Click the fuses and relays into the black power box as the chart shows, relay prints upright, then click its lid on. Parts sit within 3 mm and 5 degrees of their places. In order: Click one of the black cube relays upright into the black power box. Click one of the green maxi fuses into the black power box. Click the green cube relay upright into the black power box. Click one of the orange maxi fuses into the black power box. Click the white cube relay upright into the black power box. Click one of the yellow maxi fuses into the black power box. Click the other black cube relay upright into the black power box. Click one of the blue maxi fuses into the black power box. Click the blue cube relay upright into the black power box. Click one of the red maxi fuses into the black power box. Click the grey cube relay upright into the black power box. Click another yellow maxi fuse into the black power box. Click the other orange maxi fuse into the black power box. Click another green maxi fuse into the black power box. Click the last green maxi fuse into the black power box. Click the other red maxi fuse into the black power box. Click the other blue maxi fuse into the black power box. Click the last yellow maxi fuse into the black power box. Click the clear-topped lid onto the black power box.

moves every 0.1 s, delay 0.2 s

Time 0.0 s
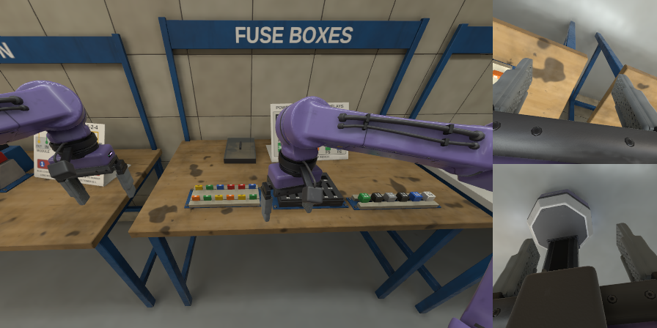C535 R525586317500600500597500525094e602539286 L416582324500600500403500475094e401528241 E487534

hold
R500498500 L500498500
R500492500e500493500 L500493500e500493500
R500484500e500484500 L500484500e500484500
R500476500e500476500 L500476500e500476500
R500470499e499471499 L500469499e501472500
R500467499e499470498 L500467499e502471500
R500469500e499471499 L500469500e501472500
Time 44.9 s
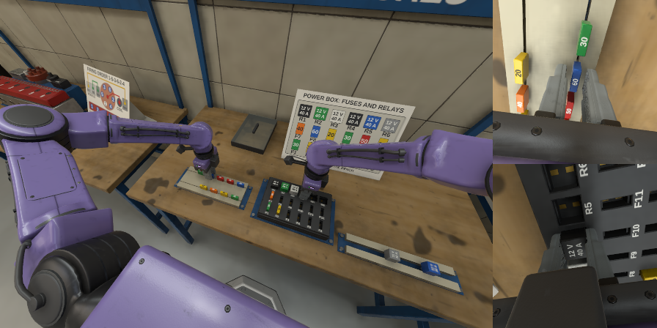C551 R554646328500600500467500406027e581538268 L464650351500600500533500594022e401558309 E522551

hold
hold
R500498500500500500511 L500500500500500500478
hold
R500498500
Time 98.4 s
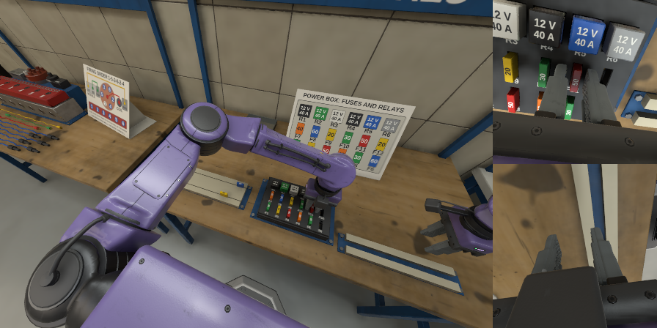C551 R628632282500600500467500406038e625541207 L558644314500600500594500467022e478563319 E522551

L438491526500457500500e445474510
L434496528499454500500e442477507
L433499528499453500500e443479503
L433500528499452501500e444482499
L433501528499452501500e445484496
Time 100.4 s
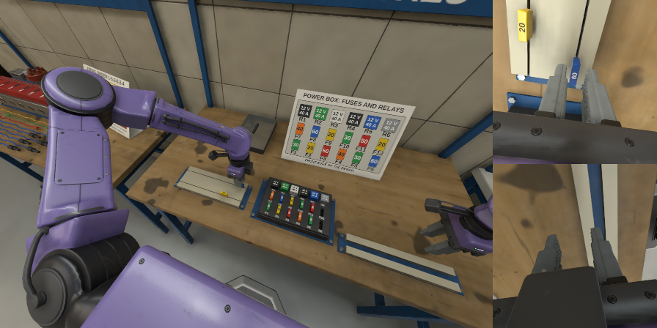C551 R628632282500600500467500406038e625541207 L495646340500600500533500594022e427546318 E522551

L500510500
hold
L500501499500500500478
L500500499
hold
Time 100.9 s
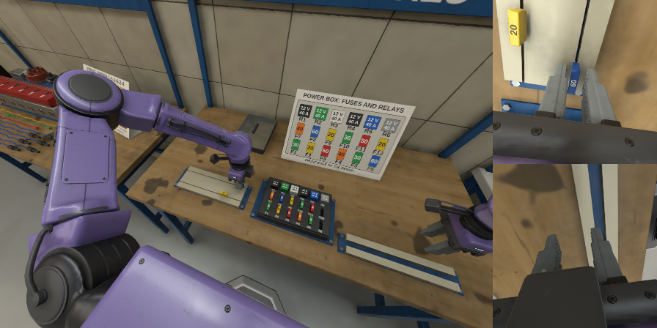C551 R628632282500600500467500406038e625541207 L495650340500600500533500594022e428548319 E522551

hold
hold
hold
L500498500
L500491500
L501481499500501500500
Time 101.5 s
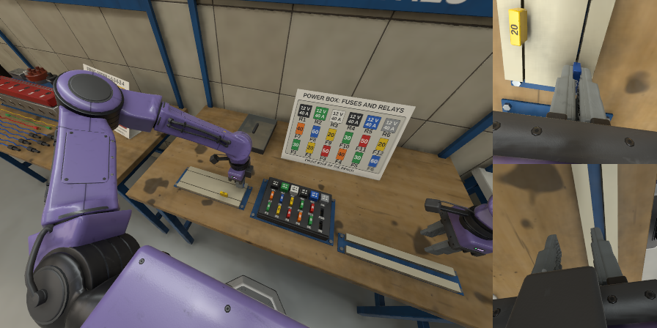C551 R628632282500600500467500406038e625541207 L495650340500600500533500594008e428548319 E522551

L510466494500507500500e496488493
L522456486500515500500
L540462476500527500500
L555476466500536500500
L565490461499542500500e551501509
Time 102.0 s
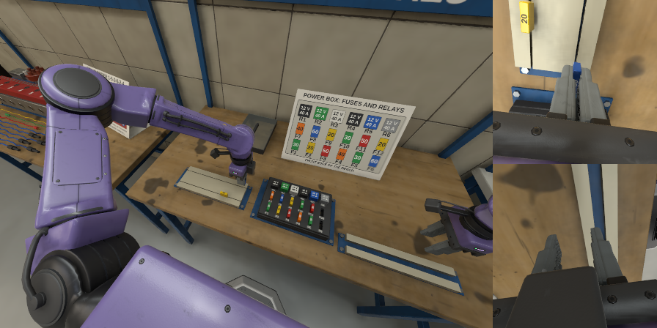C551 R628632282500600500467500406038e625541207 L498641338500600500539499592008e428544317 E522551

L568497459499545500500e556508509
L568499459499546500500e558513507
L568500458500546499500e560517504
L569500458500546499500
L569501458500545499500
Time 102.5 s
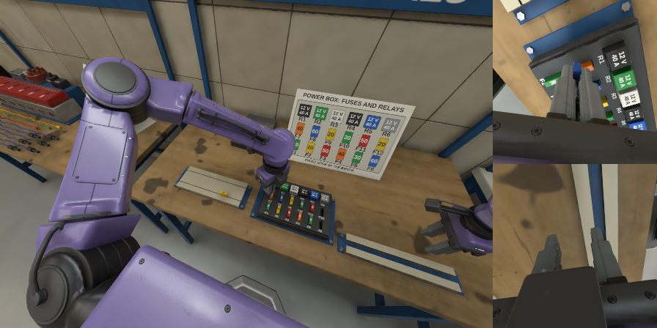C551 R628632282500600500467500406038e624541207 L523634323499600500584501554008e448544320 E522551

L566502460500543499500
L561503463500540499500e554524488
L550507469500534498500
L539511476500527498500
L524514486500516499500
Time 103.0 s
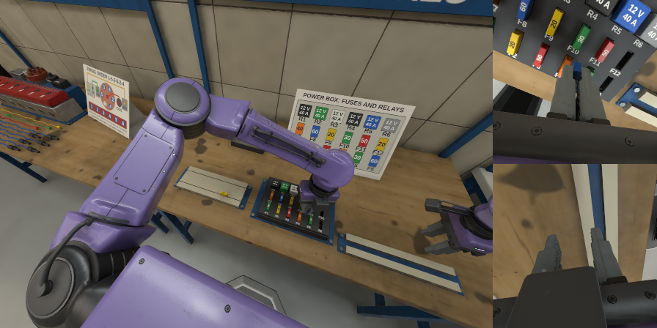C551 R628632282500600500467500406038e624541207 L552635306499600500600501492008e474552317 E522551

L512514494500508499500
L504510499
hold
hold
hold
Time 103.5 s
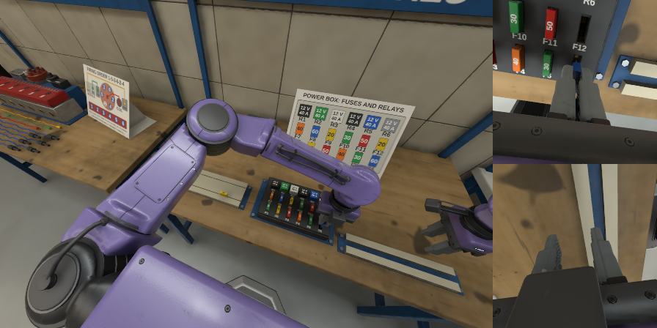C551 R628632282500600500467500406038e625541207 L563640299500600500594500467008e484559315 E522551

hold
L500505500
L500510500
L500514499
L500515499
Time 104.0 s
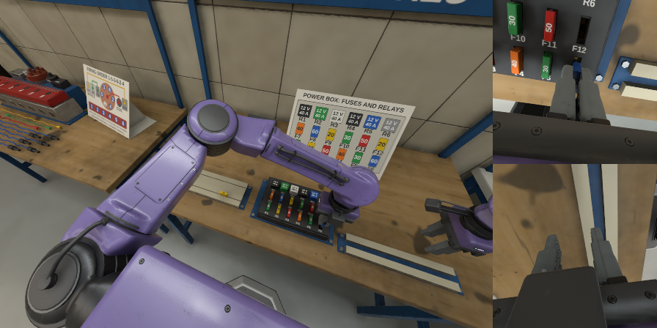C551 R628632282500600500467500406038e625541207 L563641299500600500594500467008e484559315 E522551

L500515500
L500516500
L500514500
hold
L500503500e498505502
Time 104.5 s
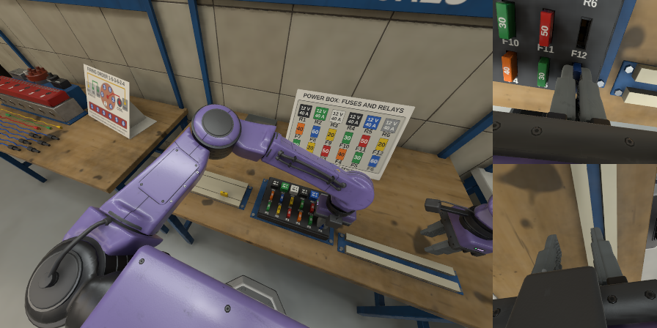C551 R628632283500600500467500406038e625541207 L563646300501600500594500467008e486562315 E522551

L500499500e498503502
L500498500e498500501
Le500499500
hold
hold
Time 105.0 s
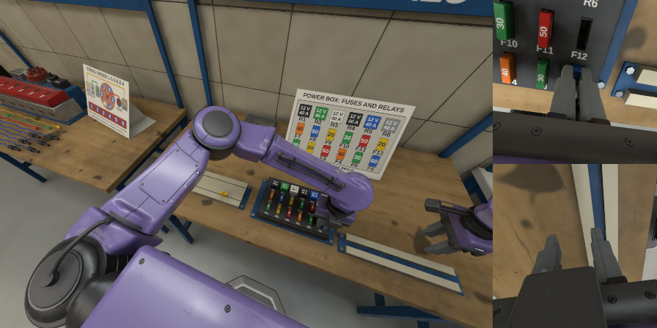C551 R628632282500600500467500406038e625541207 L563646299500600500594500467008e485563315 E522551

hold
L500498500500500500514
hold
hold
L499500500
L499499501
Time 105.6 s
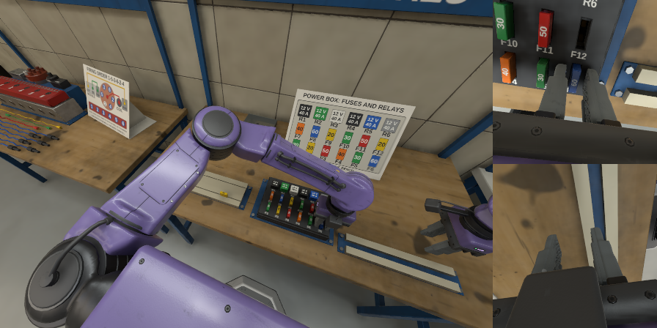C551 R628632282500600500467500406038e625541207 L563646299500600500594500467022e485562315 E522551

L498492501
L494484502500497500500
L476480509500487500500
L455482517500475500500e458472514
L436488524500466500500e443471517
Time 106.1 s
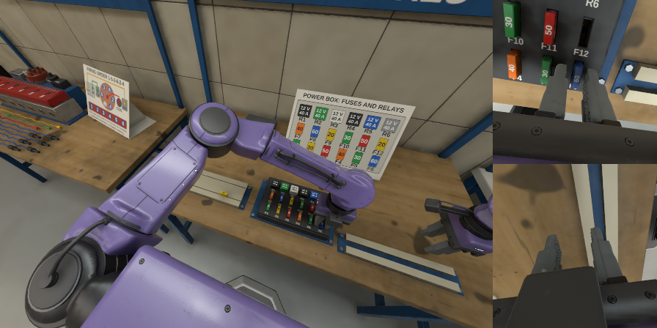C551 R628632282500600500467500406038e625541207 L562642300500600500595500469022e484561315 E522551

L427494527499461500500e436473515
L424498528499460500500e433475510
L425499527499459501500e433478505
L425500527500459501500e432481499
L425500527500459501500e431487495
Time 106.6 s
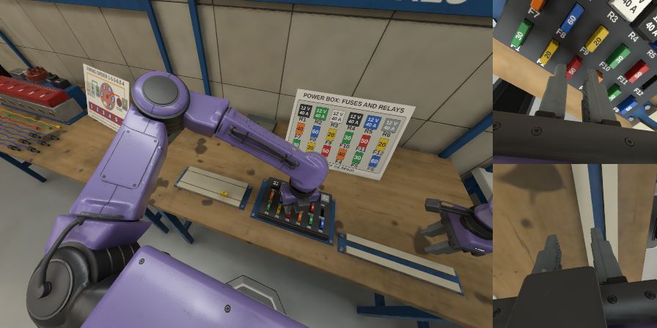C551 R628632282500600500467500406038e625541207 L535638310501600500598499519022e462549320 E522551

L424501527500459501500
L424501527499459501500
L424501527499459501500
L427503526499460501500e433505478
L436510523500465501500
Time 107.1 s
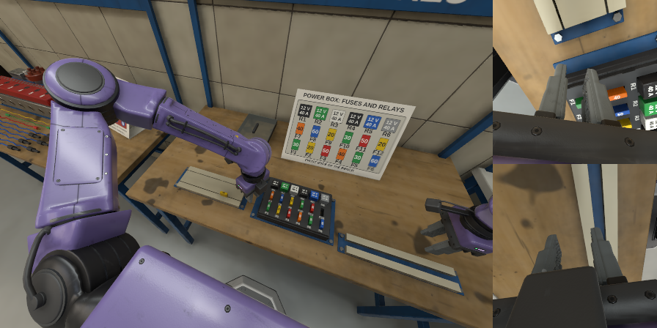C551 R628632282500600500467500406038e625541207 L503638321501600500570499571022e432543318 E522551

L449517518500472501500
L467520512500482501500
L483518506
L494512502
L499506501
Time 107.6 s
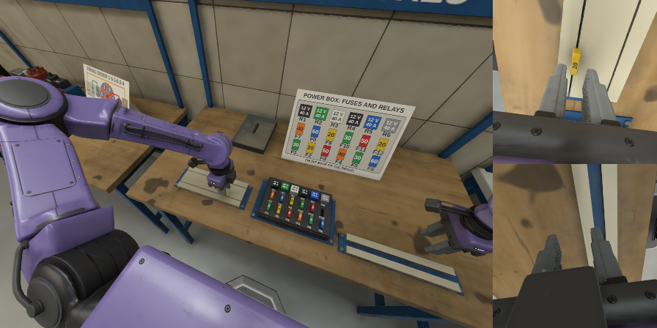C551 R628632282500600500467500406038e625541207 L481643329501600500534500594022e410547310 E522551

hold
hold
hold
L500508500
L500515499
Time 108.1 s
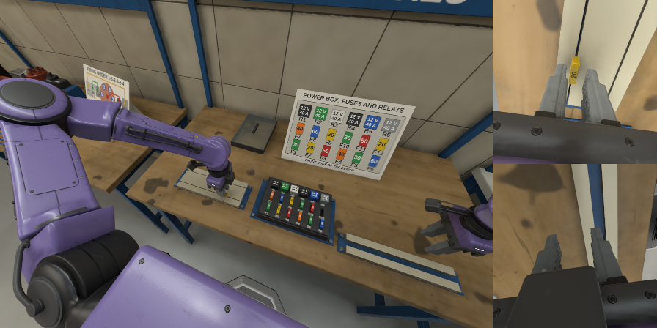C551 R628632282500600500467500406038e625541207 L480646329500600500533500594022e410548311 E522551

L500516499
L500510500
L500504500
L500501500500500500478
hold
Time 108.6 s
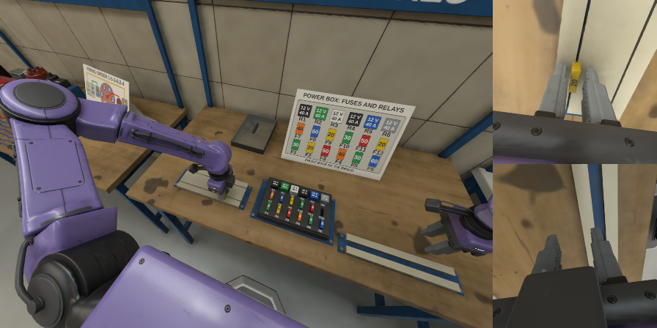C551 R628632282500600500467500406038e625541207 L480650329500600500533500594022e411549312 E522551

hold
hold
L500498500
L499489499e495500496
L502478499500501500500e493495493
L515464496500508500500e502487494
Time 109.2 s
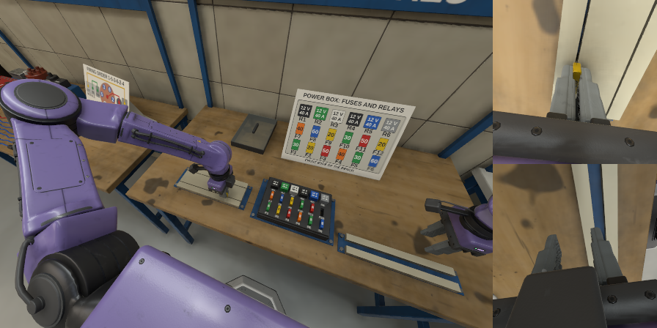C551 R628632282500600500467500406038e625541207 L480650329500600500533500594008e412549312 E522551

L533456493500517500500e519479500
L555463488500529501500e543479512
L572478485500537501500e561486520
L581493482500542500500e573497524
L585499480499543499500e575505521
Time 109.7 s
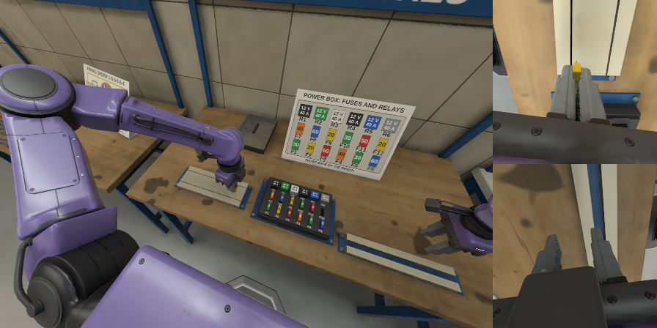C551 R628632282500600500467500406038e625541207 L492636327499600500553500585008e416543312 E522551

L585500480499544498500e575512516
L585500479499544498500e574518511
L585500480500544498500e573522505
L585500480500544499500e573526499
L583501481500543499500e571529493
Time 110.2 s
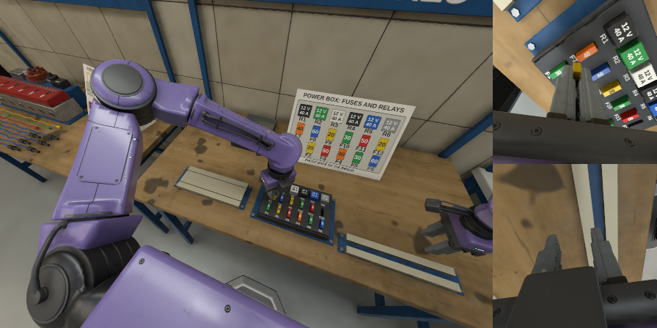C551 R628632282500600500467500406038e625541207 L527634319499600500593501536008e448544320 E522551

L579503482500541499500e567531487
L568507485500535498500e557531485
L554511488501528498500e546527484
L533514493501517498500e528522490
L517515497501509499500
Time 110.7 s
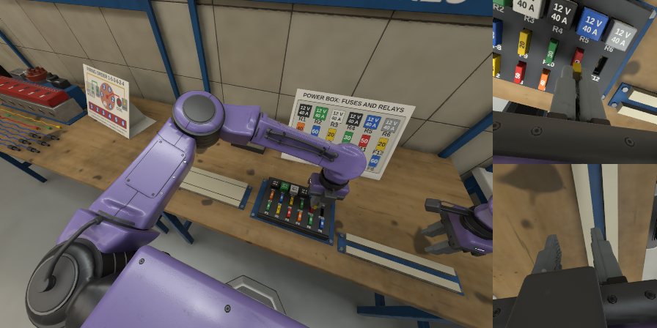C551 R628632282500600500467500406038e624541207 L560635312499600499598501478008e478556317 E522551

L505511500
hold
hold
L500501500
hold
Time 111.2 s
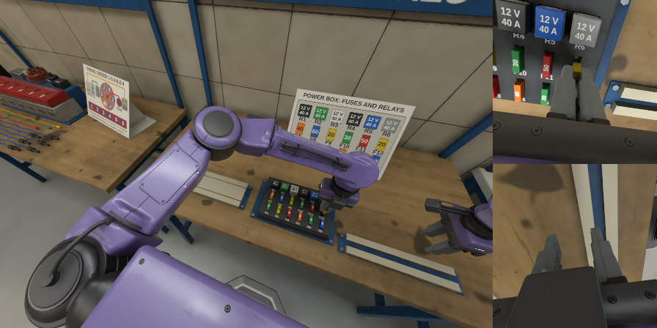C551 R628632282500600500467500406038e625541207 L567640310500600500594500467008e486562314 E522551

L500501500
L500506500
L500511500
L500514500
L501514500
L500515500
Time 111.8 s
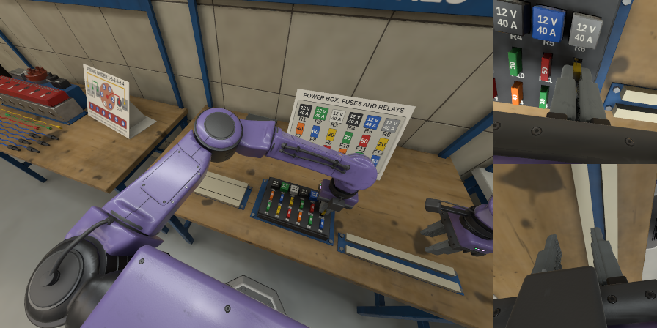C551 R628632282500600500467500406038e625541207 L567642310500600500594500467008e486563314 E522551

L499517500
L499515500
L499512500
L500504500
L500500500
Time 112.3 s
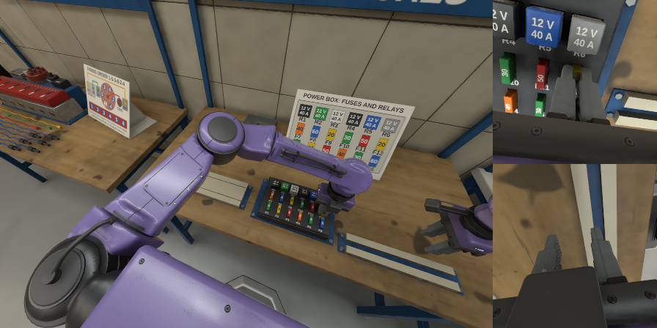C551 R628632283500600500467500406038e625541207 L567646311500600500594500467008e487566315 E522551

L500499500
hold
hold
L500499500500500499514
hold
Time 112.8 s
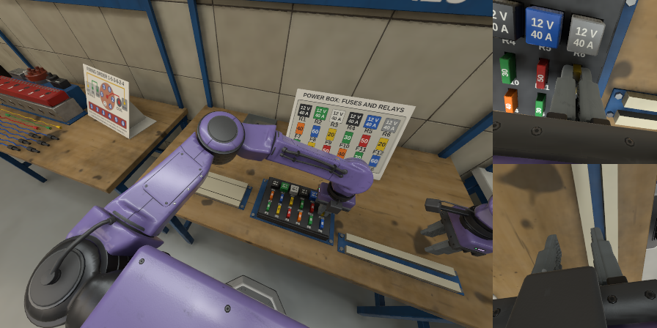C551 R628632282500600500467500406038e625541207 L567646310500600500594500467008e487565314 E522551

hold
hold
L499498501
L499490501
L496481503500500500512
L483473514500499500500e480484509
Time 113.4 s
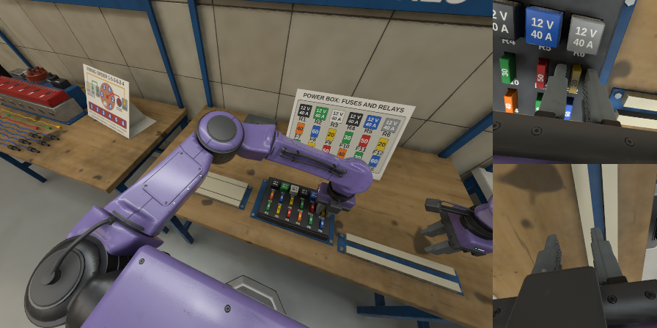C551 R628632282500600500467500406038e625541207 L567646310501600500594500467022e487565314 E522551

L467471529500498501500e464482516
L452478542e451487522
L443487549500498500500e445491522
L439496552500497500500e441497520
L438499553e441500516
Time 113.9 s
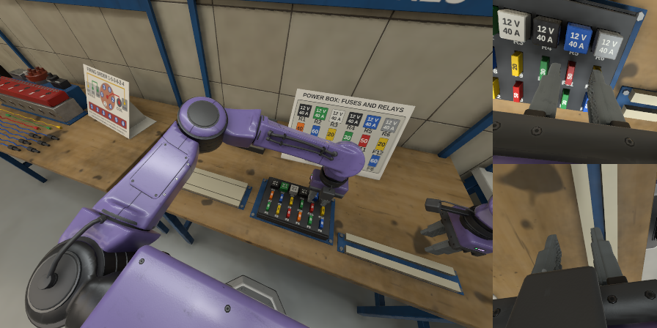C551 R628632282500600500467500406038e624541207 L558636318500600500595500469034e476559319 E522551

L438500553499497501500e443504512
L437500553499497501500
L437501553
L438500553500497501500
L439501553e456508499
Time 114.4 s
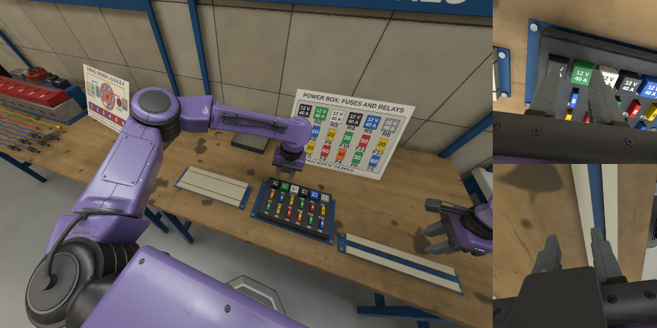C551 R628632282500600500467500406038e625541207 L532635340501600500596499472034e451559325 E522551

L439500553500497501500e459509497
L439500553e463511496
L438500554500497500500e468509495
L438500553501497500500e474509496
L439500553501497500500e479509496
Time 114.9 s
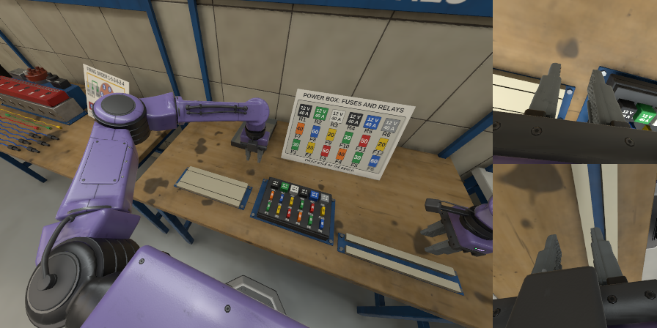C551 R628632282500600500467500406038e625541207 L505635362500600500597500476034e433562325 E522551

L439500552501497501500e485509497
L441501551e492510499
L446502547500498500500e498510501
L455504539500498500500e502511502
L469507527e504508502
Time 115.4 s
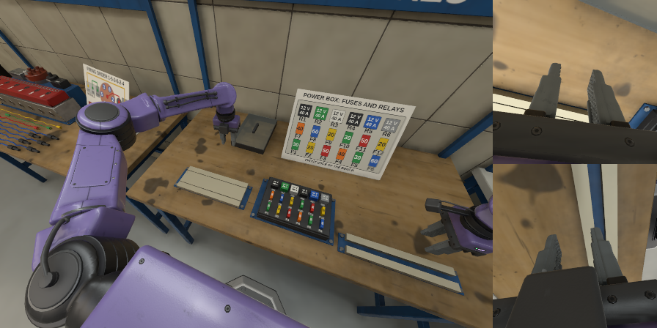C551 R628632282500600500467500406038e625541207 L479635385500600500598500480034e424566323 E522551

L482509516e504508502
L493507507e503505502
Le501503501
hold
hold
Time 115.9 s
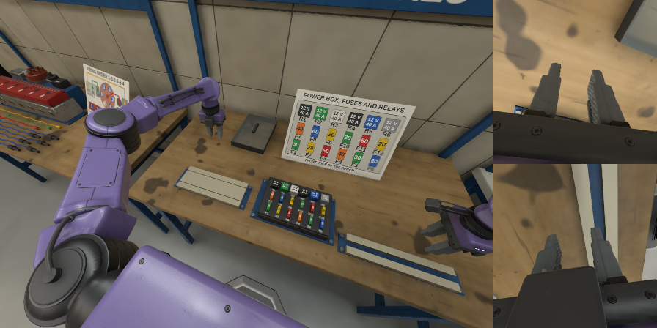C551 R628632282500600500467500406038e625541207 L466638396500600499598499481034e425570324 E522551

hold
B504500496
B516500485
B532499469
R503502502 L504502503 B546498455
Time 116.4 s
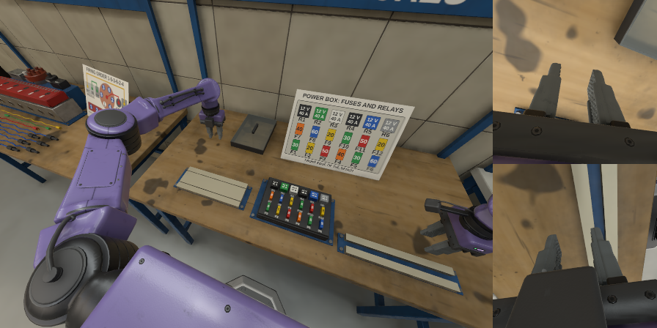C551 R628632283500600500467500406038e625541207 L466638396500600500598500482034e425570324 E522551

B552498450
L505502503 B550498453
B540499462
L498497497 B524499476
R497497497 L496497496
